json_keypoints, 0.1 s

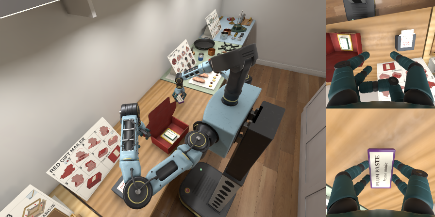R 532 -310 69, 1 -1 -100, 49 87 0, 45, tips 19 -29 130, 19 32 131, -19 31 131, -19 -30 131. L 349 307 351, 0 0 -100, 0 100 0, 43, tips 19 28 132, 19 -31 131, -19 -28 131, -19 -27 85. Base. Camera -64 554 1059, 47 -50 -73, -78 -63 -7
{"right": {"points": [531.4, -309.4, 188.7, 516.3, -338.6, 68.7, 548.5, -282.0, 68.6], "thumb": [18.6, -29.2, 129.9], "index": [18.6, 32.1, 130.9], "middle": [-18.6, 31.3, 130.9], "ring": [-18.6, -30.1, 130.6]}, "left": {"points": [349.9, 307.0, 470.7, 349.5, 338.4, 350.6, 349.2, 275.2, 350.7], "thumb": [19.3, 28.1, 131.8], "index": [18.6, -31.3, 131.3], "middle": [-18.6, -28.3, 131.2], "ring": [-18.6, -27.4, 84.8]}, "base": [0.0, 0.0, 0.000]}

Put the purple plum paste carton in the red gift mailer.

{"right": {"points": [474.7, -283.1, 211.9, 464.1, -305.9, 91.9, 486.0, -260.3, 92.0], "thumb": [18.6, -2.8, 120.1], "index": [18.6, -10.9, 112.3], "middle": [-18.6, -10.7, 112.3], "ring": [-18.6, 10.2, 112.3]}, "left": {"points": [349.4, 307.1, 470.7, 349.1, 338.6, 350.6, 348.8, 275.3, 350.7], "index": [18.6, -31.6, 131.3], "middle": [-18.6, -28.1, 131.5], "ring": [-18.6, -27.6, 84.4]}, "base": [0.1, 0.0, 0.000]}
